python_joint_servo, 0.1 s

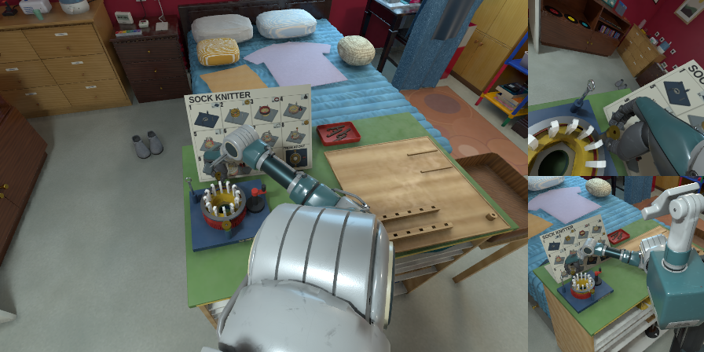R joints -16 37 32 95 41 -60 -1, 400 -534 100, 0 -1 -100, 94 -34 1, 20, tips 16 28 125, 24 63 126, 6 65 126, -10 42 56, -22 41 51. Torso joints 804. Base. Head -70 50. Camera 78 -77 741, 22 -60 -77, -94 -34 0
arm.servo_j([-0.285, 0.654, 0.551, 1.665, 0.713, -1.054, -0.020])
arm.gripper.move(0.020)
arm.move_thumb(0.016, 0.028, 0.125)
arm.move_index(0.024, 0.063, 0.126)
arm.move_middle(0.006, 0.065, 0.126)
arm.move_ring(-0.010, 0.042, 0.056)
arm.move_little(-0.022, 0.041, 0.051)
torso.move(0.804)
base.move(0.000, 0.000, 0.000)
head.move(-1.220, 0.873)

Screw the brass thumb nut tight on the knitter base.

arm.servo_j([-0.293, 0.801, 0.517, 1.487, 1.199, -1.058, -0.649])
arm.gripper.move(0.023)
arm.move_thumb(0.016, 0.027, 0.125)
arm.move_index(0.024, 0.065, 0.126)
arm.move_middle(0.006, 0.067, 0.126)
arm.move_ring(-0.010, 0.041, 0.056)
